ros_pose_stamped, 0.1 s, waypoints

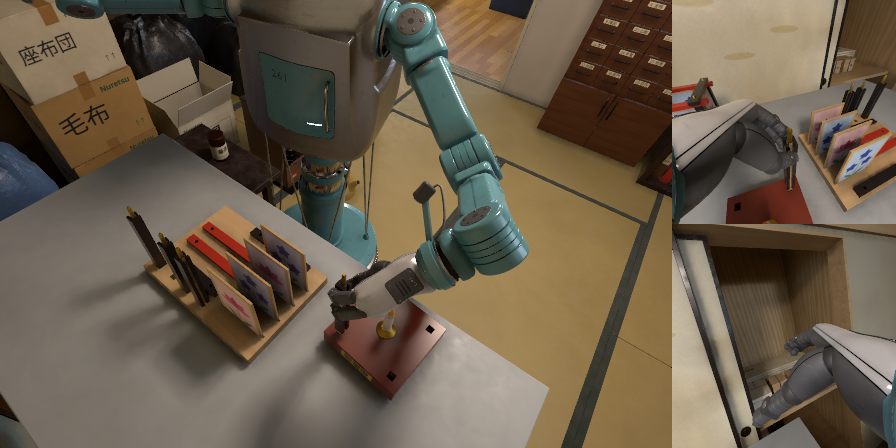R 525 -292 480, 85 26 -45, 44 -83 36, 96, tips 15 -12 123, 21 106 124, 4 106 125. L 593 335 186, -17 -59 -79, -96 27 1, 12, tips 15 -34 124, 24 -60 125, 7 -61 124. Base. Camera 868 434 690, -59 -26 -77, -43 90 3
right_pose: {position: {x: 0.5253, y: -0.2921, z: 0.4801}, orientation: {x: 0.800, y: 0.293, z: 0.523, w: 0.031}}
right_gripper: {position: 0.0960}
right_thumb: {thumb_x: 0.0150, thumb_y: -0.0120, thumb_z: 0.1231}
right_index: {index_x: 0.0212, index_y: 0.1056, index_z: 0.1242}
right_middle: {middle_x: 0.0040, middle_y: 0.1063, middle_z: 0.1253}
left_pose: {position: {x: 0.5927, y: 0.3352, z: 0.1865}, orientation: {x: 0.573, y: -0.752, z: 0.194, w: 0.262}}
left_gripper: {position: 0.0119}
left_thumb: {thumb_x: 0.0153, thumb_y: -0.0337, thumb_z: 0.1238}
left_index: {index_x: 0.0238, index_y: -0.0605, index_z: 0.1251}
left_middle: {middle_x: 0.0068, middle_y: -0.0608, middle_z: 0.1244}
base: {forward: 0.0000, left: 0.0000, turn_left: 0.000}

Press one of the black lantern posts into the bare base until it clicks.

right_pose: {position: {x: 0.5252, y: -0.2920, z: 0.4802}, orientation: {x: 0.800, y: 0.293, z: 0.523, w: 0.031}}
left_pose: {position: {x: 0.5928, y: 0.3349, z: 0.1829}, orientation: {x: 0.569, y: -0.754, z: 0.196, w: 0.264}}
left_gripper: {position: 0.0000}
left_thumb: {thumb_x: 0.0184, thumb_y: -0.0577, thumb_z: 0.1136}
left_index: {index_x: 0.0220, index_y: -0.0489, index_z: 0.1205}
left_middle: {middle_x: 0.0054, middle_y: -0.0501, middle_z: 0.1193}
base: {forward: -0.0001, left: 0.0004, turn_left: 0.000}
